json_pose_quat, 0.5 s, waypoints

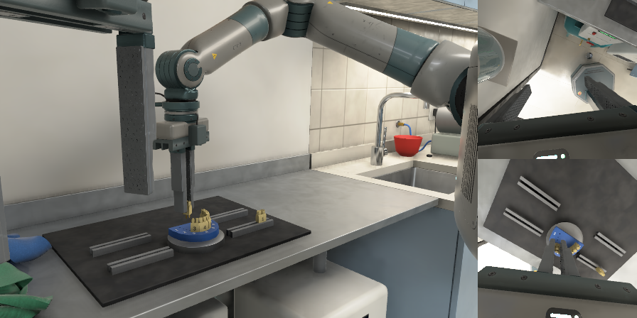R 604 -24 95, 0 -1 -100, -8 -100 1, 13. L 430 436 253, 0 0 -100, 0 -100 0, 128. Base. Camera 233 643 336, 35 -92 -19, -93 -36 0
{"right": {"position": [0.604, -0.024, 0.095], "rotation": [0.003, 0.999, -0.039, -0.001], "gripper": 0.013}, "left": {"position": [0.430, 0.436, 0.253], "rotation": [0.001, 1.000, 0.000, 0.000], "gripper": 0.128}, "base": [0.000, 0.000, 0.000]}

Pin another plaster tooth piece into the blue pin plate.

{"right": {"position": [0.605, -0.023, 0.090], "rotation": [0.002, 0.999, -0.039, 0.000], "gripper": 0.010}}
